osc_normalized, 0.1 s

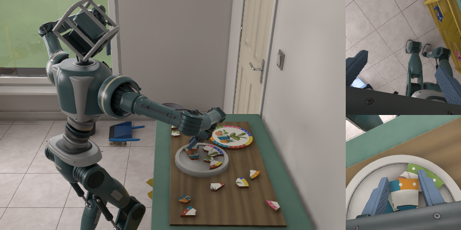R 349 -347 82, -30 48 -82, 84 54 1, 46. L 329 301 399, 0 -1 -100, 0 -100 1, 110. Base. Camera -791 -1342 1033, 63 62 -47, 70 -71 1

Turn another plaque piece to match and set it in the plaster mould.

[-0.121, -0.033, -0.005, -0.003, -0.002, 0.260, 0.27, 0.000, 0.000, 0.000, 0.000, 0.000, 0.000, -1.00, 0.000, 0.000, 0.000]
